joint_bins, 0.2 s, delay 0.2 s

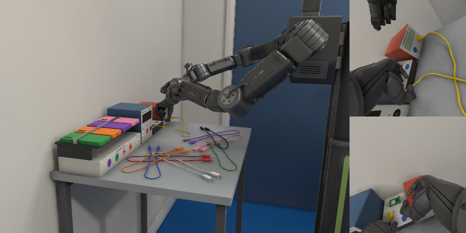R joints 67 40 -87 92 16 -38 141, 655 -91 982, 40 73 -55, 84 -53 -10, 6, tips 15 26 91, 15 53 92, 5 37 62, -8 34 55, -18 32 50. L joints 42 6 -42 70 25 -59 -7, 624 4 874, 14 10 -98, -74 67 -4, 9, tips 15 -24 91, 15 -55 92, 5 -36 62, -9 -34 56, -18 -33 50. Torso joints 784. Base. Camera 174 1392 1255, 27 -93 -24, -96 -28 1

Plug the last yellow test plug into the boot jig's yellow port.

128 128 128 128 128 128 128 20 128 128 128 128 128 128 128 128 128 128 128 128 128 128 128 128 124 127 113 128 139 124 30 128 128 128 128 128 128 128 128 128 128 128 128 128 128 128 128 128 128 128
